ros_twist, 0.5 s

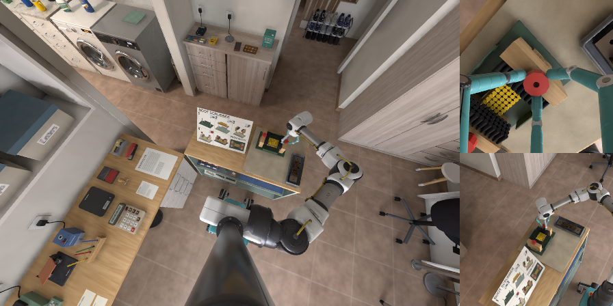R 648 -218 130, 0 0 -100, -96 -29 0, 32, tips 0 -23 199, 20 10 199, -19 12 199. Base. Camera 30 11 1185, 34 13 -93, 34 -94 0

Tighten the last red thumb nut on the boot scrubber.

twist: {linear: {x: 0.000, y: 0.000, z: -0.001}, angular: {x: -0.01, y: 0.00, z: -2.06}}
gripper: {position: 0.015}
thumb: {thumb_x: 0.000, thumb_y: 0.011, thumb_z: -0.004}
index: {index_x: -0.016, index_y: -0.007, index_z: -0.006}
middle: {middle_x: 0.017, middle_y: -0.009, middle_z: -0.007}
cmd_vel: {linear: {x: 0.000, y: 0.000}, angular: {z: 0.000}}
